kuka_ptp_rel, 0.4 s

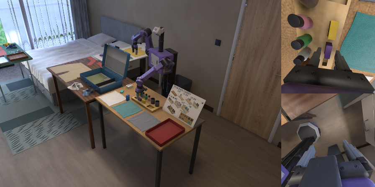R joints 167 -18 -74 136 40 -69 -66, 179 -485 1112, 0 0 -100, 0 -100 0, 94. L joints 130 41 19 102 -47 -56 -30, 494 320 896, 0 0 -100, 97 25 0, 46. Torso joints 778. Base. Camera 1431 2231 2207, -38 -77 -51, -90 44 1

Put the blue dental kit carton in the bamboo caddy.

R: PTP_REL {A1 -0.07, A2 -0.06, A3 0.14, A4 -0.04, A5 0.09, A6 -0.05, A7 0.14}
L: PTP_REL {A1 3.83, A2 -4.23, A3 -0.27, A4 -1.64, A5 7.68, A6 -2.82, A7 10.47}
